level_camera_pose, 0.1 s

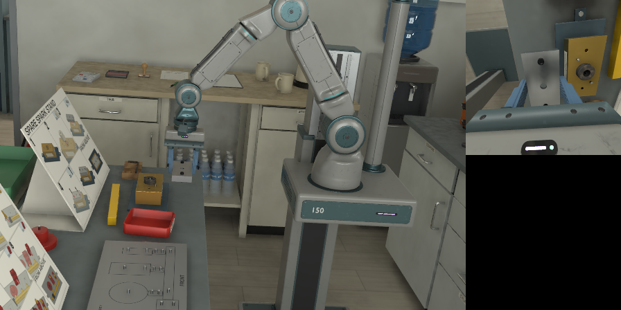R -92 636 1611, -1 100 0, -100 -1 -7, 56. Base. Camera 734, 3 34 94, 100 -9 0
R477659653499600500400499493056 B500500500

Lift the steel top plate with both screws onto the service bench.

R481668653500600500400500492046
